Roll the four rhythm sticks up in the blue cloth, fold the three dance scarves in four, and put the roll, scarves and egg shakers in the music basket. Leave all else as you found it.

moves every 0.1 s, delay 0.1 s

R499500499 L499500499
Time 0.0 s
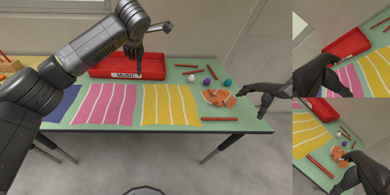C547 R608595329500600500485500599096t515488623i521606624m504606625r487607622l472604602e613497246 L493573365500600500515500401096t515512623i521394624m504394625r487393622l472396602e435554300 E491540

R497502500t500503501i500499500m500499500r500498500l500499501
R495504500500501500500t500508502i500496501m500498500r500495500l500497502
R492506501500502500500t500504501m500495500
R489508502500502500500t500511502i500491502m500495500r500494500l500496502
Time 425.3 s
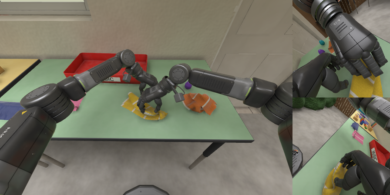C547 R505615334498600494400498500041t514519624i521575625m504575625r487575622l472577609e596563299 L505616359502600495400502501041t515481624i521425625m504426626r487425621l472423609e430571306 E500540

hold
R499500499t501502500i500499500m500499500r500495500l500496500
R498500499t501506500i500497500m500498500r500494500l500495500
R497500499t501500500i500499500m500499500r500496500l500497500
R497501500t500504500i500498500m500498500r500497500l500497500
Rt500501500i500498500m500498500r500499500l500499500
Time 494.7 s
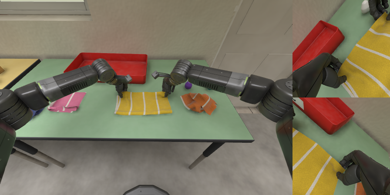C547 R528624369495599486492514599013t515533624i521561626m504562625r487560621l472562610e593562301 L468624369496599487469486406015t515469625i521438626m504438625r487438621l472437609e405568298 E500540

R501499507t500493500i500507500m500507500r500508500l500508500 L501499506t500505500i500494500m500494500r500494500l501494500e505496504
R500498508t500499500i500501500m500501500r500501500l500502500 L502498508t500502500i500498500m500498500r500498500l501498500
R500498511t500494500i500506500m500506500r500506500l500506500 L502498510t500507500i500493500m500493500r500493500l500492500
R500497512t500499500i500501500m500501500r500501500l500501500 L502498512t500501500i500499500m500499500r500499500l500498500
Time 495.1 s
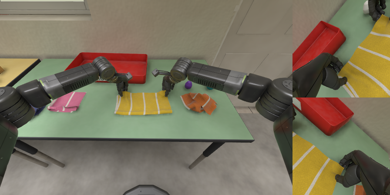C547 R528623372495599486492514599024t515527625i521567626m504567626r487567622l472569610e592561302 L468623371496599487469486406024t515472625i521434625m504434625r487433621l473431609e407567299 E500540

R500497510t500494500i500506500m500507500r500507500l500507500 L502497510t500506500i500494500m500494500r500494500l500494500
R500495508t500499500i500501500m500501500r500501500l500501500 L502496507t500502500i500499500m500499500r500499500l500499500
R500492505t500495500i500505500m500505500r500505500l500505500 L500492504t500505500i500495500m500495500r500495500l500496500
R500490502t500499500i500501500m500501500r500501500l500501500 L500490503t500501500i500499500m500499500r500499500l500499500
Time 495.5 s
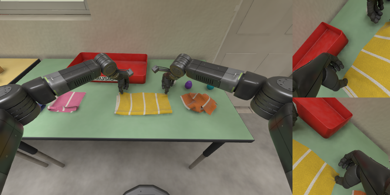C547 R528621376495599486492514599032t515523625i521571626m504571626r487571622l472573610e588561303 L469621376496599487469486406033t515477625i521429625m504429625r487428622l473426610e411566301 E500540

R500489501t500496500i500503500m500503500r500503500l500503500 L501489501t500503500i500497500m500497500r500497500l500497500
R500491500 L501491500
L500494499
R500498499
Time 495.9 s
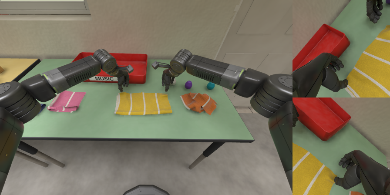C547 R528617377495599486492513599038t515520625i521573626m504573626r487574622l472576610e588560303 L469618377496599487469486406038t515480625i521426625m504426625r487426622l473424610e411565301 E500540

hold
hold
hold
R500499493500496500500 L501499498501502500500
R500497487501492500500i500501500m500501500l501501500e511495495 L501497497501505499500
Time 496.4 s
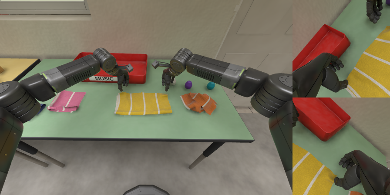C547 R528617377495599486492513599039t515519625i521574626m504574626r487574622l472576610e588559303 L469617377496599487469486406040t514480625i521426625m504426625r487425622l473423610e411564301 E500540

R499495482502488500500 L502495496501508498500
R498494479502486501500r500501500 L502494496502510498500
R497495477502484501500 L503494495502511498500
R497495477503483501500 L504494495502511498500
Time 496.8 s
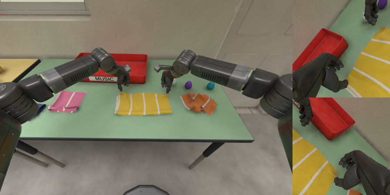C547 R528615371497599488477511597040t515519625i521575626m504575626r487575622l473577610e594558301 L470616376497599489459489409040t514480625i521426625m504426625r487425622l473423610e409565300 E500540

R496495477503482501500 L505495494502511497500
R496496477502482501500t500499500l500501500 L505496494502512497500t501501500i500499500m500499500r501499500l500499500
R495498478502482501500 L506497494502512497500
R494499479502482501500 L506499494502513498500t500501500r500499500
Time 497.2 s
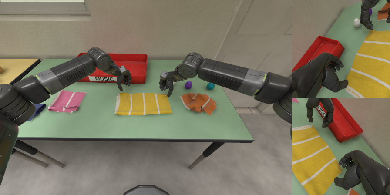C547 R526613362499600491454507589040t515519625i521575626m504575626r487575622l473577610e601559297 L471613374498600492445493417040t515481625i521426625m504426625r487425622l473423610e407566299 E500540

R493500480502482501500 L507500493501514498500
R492500480501482502500e507501495 L507500493501515498500
R490501480501482502500e504501497 L509501493501515498500
R489501480501482502500 L510501493501515498500
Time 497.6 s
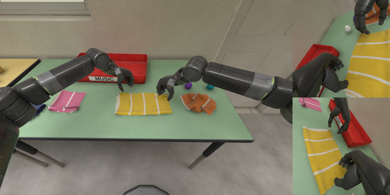C547 R524613354499600494433504574041t515519625i521575626m504575626r487575622l473578610e605560294 L474613372500600494430496429041t515481625i521425625m504425625r487424622l473422610e407567299 E500540

R486502481501482502500 L511501492501515498500
R485502483501482502500 L512502493501515498500
R484502485501482502500 L513502494501515498500e509503504
R484502487501482502500 L514502494500516498500e511502505
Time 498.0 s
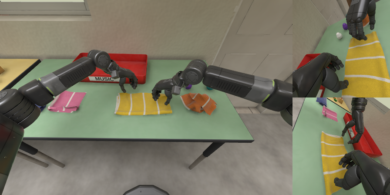C547 R518613347498600495417501555041t515518625i521575626m504575626r487575622l473578610e605562294 L479613369502600496416499445041t515481625i521425625m504425625r487424622l473422610e409570299 E500540

R483503490501482501500 L514503495500515498500
R481504493501482501500 L517504496500515498500
R477506496500482501500 L520506497500515499500
R475509497500482500500 L523508497500514500500
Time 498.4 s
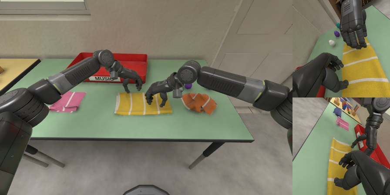C547 R511614343497600496405499532041t515518625i521575626m504575626r487575622l473578610e601565296 L485614367503600496407502464041t515481625i521425625m504425625r487424622l473422610e414571301 E500540

R474511497500482500500e472507514 L524511498500514500500
R476512497500483500500 L521512498500514500500
R482513498500484500500 L516513498501513500500
R490513499500487500500 L509513499501510500500
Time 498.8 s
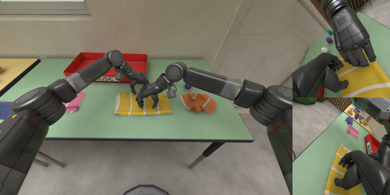C547 R501618342498600495400498508041t515518625i521575626m504575626r487575622l473578610e590568302 L494618367503600495401502484041t515481625i521425625m504425625r487424622l473422610e425573305 E500540

R496514499500492500500 L504514499
R499514499 L502514499500502500500
R500512499 L500511499
R500508499 L500508499
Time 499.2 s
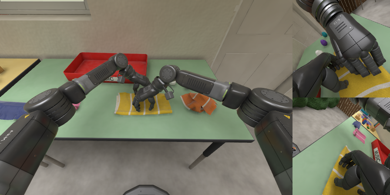C547 R499624342499600495400499495041t515518625i521575626m504575626r487575622l473578610e585572303 L497624366502600495400502494041t515481625i521425625m504425625r487424622l473422610e431576305 E500540

R500506499 L499505500
L500504499
R500502499
hold
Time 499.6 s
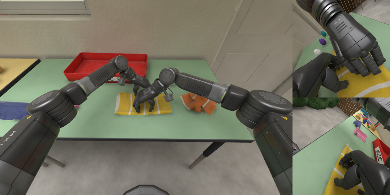C547 R499626342499600495400499495041t515518625i521575626m504575626r487575622l473578610e585573303 L496626367502600495400502493041t515481625i521425625m504425625r487424622l473422610e431576305 E500540

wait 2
R500501499
R500502499 L500502499
R500504499 L500504499
R500504499 L500505499
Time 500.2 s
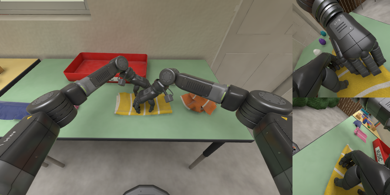C547 R499627342499600495400499495041t515518625i521575626m504575626r487575622l473578610e585574303 L496627367502600495400502493041t515481625i521425625m504425625r487424622l473422610e431577305 E500540

R500505499 L500506499
Rm500501500
R500506499
Rt501501500
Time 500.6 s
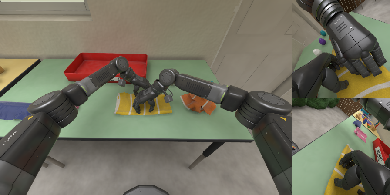C547 R498627342499600495400499495042t515518624i521575626m504575625r487575622l473578610e585574303 L497627367502600495400501493042t515482624i521425625m504425625r487424622l473422610e432577306 E500540

R500505499 Lm501500500
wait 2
Rt501503500i500498500m501500500r500496500l500497500 Lt500497500i500502500r500505500l500504500
Rt501507499i500496499m500499500r500493500l500493500 L499505499t500493499i500503500m500501500r500506500l500506500
R501504499500500501500 L499505499500500499500
Ri500497499m500498500 Li500502499m500502500r500503500
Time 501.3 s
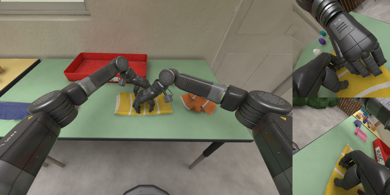C547 R498627342499600495400499495040t515519624i521573626m504574625r487572622l473575610e584574303 L496627367502600495400501493040t515481624i521426625m504425625r487428622l472426610e432577306 E500540

R501504499t500504500i500498500l500498500 Lt500496500i500502500r500502500l500502500
R500504499r500499500 L500504498499500499500m500502500
R500505499500500501500t500503500i500498500m500499500l500498500 Lt500497500i500502500l500502500
Rt500503500m500498500r500498500 L500505499500500499500t500497500m500502500r500502500l500502500
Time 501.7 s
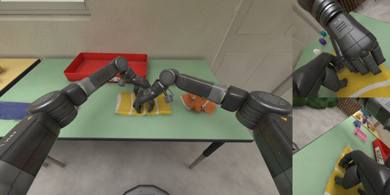C547 R499627342498600495400498495032t516524624i521570625m504573625r487568622l473570610e585574303 L496627367503600495400502493032t515476624i521429625m505427625r487431622l472429610e431577305 E500540

Ri500498500l500498499 Lt501497500i500502500m500502500l500502500
R500505499499500501500t500503500m500498500r500498500 L500505499500500499500t501497500r500502500
Rt500503500i500498500m500498500r500498500l500498500 Lt500497500i500502500m500502500r500502500l500502500
Lt500497500
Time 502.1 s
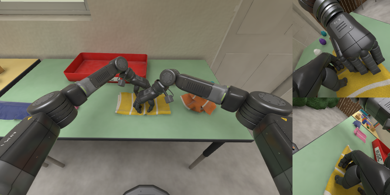C547 R499627342497600495400497495029t516526624i521568625m504571625r487566622l473568609e585574303 L496627367503600496400503493029t515474624i521431625m505429625r487433621l472431610e431577305 E500540

Rt500503500i500498500r500498500l500498500 Lt500497500i500502500m500502500r500502500
R500504498500500501500m500498500 L500505498500500499500l500502500
Rt500503500l500498500 Lt500497500i500502500m500502500r500502500
Ri500498500r500498500
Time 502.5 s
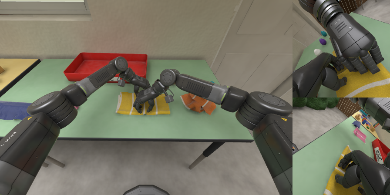C547 R499627342497600495400496495024t516528624i521566625m504569625r487564622l473566609e585575302 L496627367504600496400504493024t515471624i521433625m505431625r487435621l472433610e430578305 E500540

Rt500503500m500498500l500498500 Lt501497500i500502500m499502500r500502500l500502500
Ri500498500r500498500
Rt500503500l500498500 Lt500498500i500502500m500502500r500502500l500502500
Ri500498500m500498500r500498500 Lt500498500
Rt500505499i500497500m500498500l500498500 Lt500495499i500503499m500502500l500502500
R501504499499500501500t500509497i500494498m500496499r500498500 L499504499499500499500t501491497i500505498m500504499r500501500
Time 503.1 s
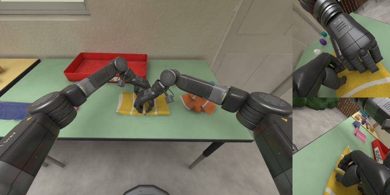C547 R499627342496600495400496495018t516532624i521563625m504566625r487561622l472563609e586575302 L496627367504600496400504493018t515468623i521436625m504434625r487438621l472436610e430578305 E500540

Rt500510497r500498500l500498500 Lt501491498i500505499r500502500
R501503499500500501500i500495499m500497500 L500503499500500498500
R500503499500500501500 Ll500501500
R500503499500500502500 L499503499t500497500i500502500m500501501r500502500l500502500
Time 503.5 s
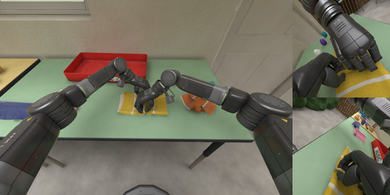C547 R499627342495600495400495495009t515538622i521561625m504562624r487559622l472561609e586575302 L497627367506600495400506493005t516460621i521441624m504438624r487440621l472438610e430578305 E500540

Rt501505499i499494499m500499500r500499500l500499500 L499503499500500499500t500497499i500503499m500502500
R501503498500500501500m500499500r500498500l500498500 L499504499r500502500l501502500
Ri499494498m500498500 L499504499500500499500t500497499i499503499m500503500r500502500l501502500
R501504499t502506499r500498500l500498500
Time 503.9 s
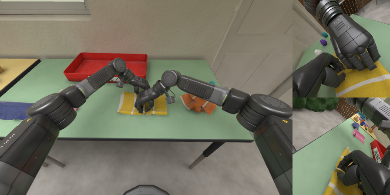C547 R499627342493600495400493495007t514538622i521560625m504561624r487558622l472560609e586576302 L496627367508600495401507493003t516459621i521442624m504439624r487442621l472440610e430579305 E500540

Ri500494498m500498500
Lt500496499
R500504498499500500500i500493498r500499500l500499500 Li500503500l500501500
Rt502506498r500498500
Rm500498500l500499500 Lm500502500r500501500
R500504498500500500500 Lt500495499i500504499
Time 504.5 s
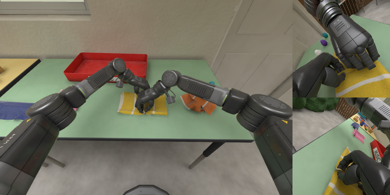C547 R499627342493600495400492496002t514541622i521558624m504559624r487556622l472557609e586576302 L497627367508600495401508493002t516459622i521443625m504440624r487444621l473442610e429579304 E500540

Rt503506499i500495499 Lm500503500l500501500
Rt503507498i499494498l500499500 Lt500494498i500505499r500501500
R501503499 Lt500493497i500505498r500501500l500502500
Ri499493498m500498499r500498499l500499500 L500504499i500506498m500503499r500502500
L499503499
Rt503507498
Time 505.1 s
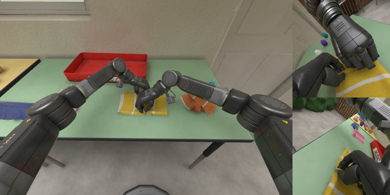C547 R499627342492600495400492495001t514541622i520557625m505557624r487555622l472556609e587576301 L497627367508600495401508493002t516459622i521443625m504441624r487446622l473444610e430579304 E500540

hold
Rl500499500
hold
Rt503508498m500498500
hold
Rr501498500
R500503498t503508497l501499500 L500502500
R500502498i500492498m500498499r500497500
L500501499
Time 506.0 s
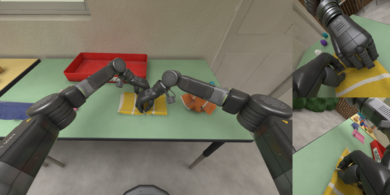C547 R498627342493600495400492496000t514541622i521557625m504556624r488554622l473554609e586576301 L497627367508600495401508493001t516459622i521443625m504442624r487446621l473444610e430579304 E500540

hold
Rt503509497
R501502498
hold
Rm500498499 L499500500
R500501498
R500499498 L500498500
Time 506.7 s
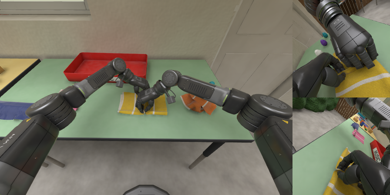C547 R499627342493600495400492496000t514541623i521556625m504556624r487553622l473554609e587576301 L496627367508600495401508493001t516459622i521443625m504442624r487446621l473444610e429579304 E500540

R500497499m500498500 L500496499
R500495499 L500494499t500493498
R500493499l500499500 L500492499
R500489499t503510497m500498499 L500490499
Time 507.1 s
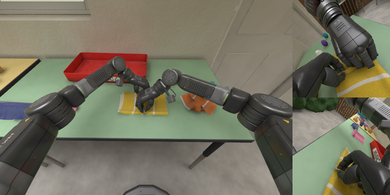C547 R499625342493600495400492496000t514541623i521556625m504556625r487553622l473554609e587576301 L496625366508600495401508493001t516458622i521443625m504443624r487446621l473444610e429578304 E500540

R500486499 L500486499t500492498m500502500
R500482499m500497499 L500482500
R500480499i499492497r501497499 L500480500l500501500
R501479499 L501480499t500492497i499507498m500503499r500501500
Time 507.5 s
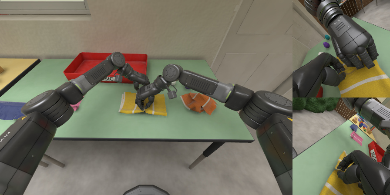C547 R499619342493600495400492496000t514541623i521556626m504556625r487553622l473553609e587573302 L496619367508600495401508493000t516458623i521443625m504442625r487446621l473444610e428576305 E500540

R503481500 L503481500m500504499
R504483501e502489501 L505482501l500501500
R505485501e503490500 L507485501t501491497i500508498r500501500
R505488501e503492500 L506488501
